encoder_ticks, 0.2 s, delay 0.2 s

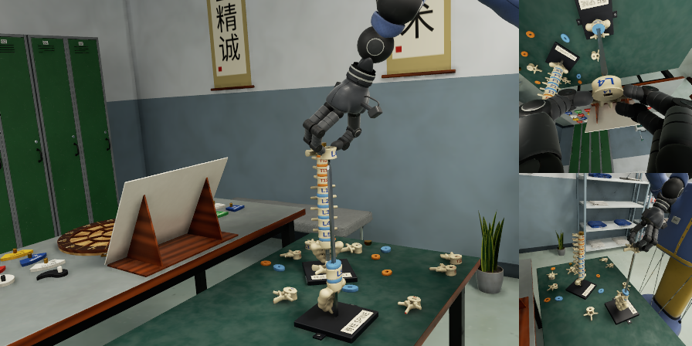R joints 135 5 -107 122 -68 4 129, 630 145 438, 50 2 -87, 18 97 13, 39, tips 0 -31 159, 15 35 160, -15 27 158. Torso joints 645. Base. Camera 55 1116 596, 62 -77 -18, -79 -61 -7
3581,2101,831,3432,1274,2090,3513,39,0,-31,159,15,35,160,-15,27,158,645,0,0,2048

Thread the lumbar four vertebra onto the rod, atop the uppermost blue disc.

3568,2095,825,3437,1275,2073,3522,24,0,-26,157,15,29,158,-15,27,159,645,0,0,2048
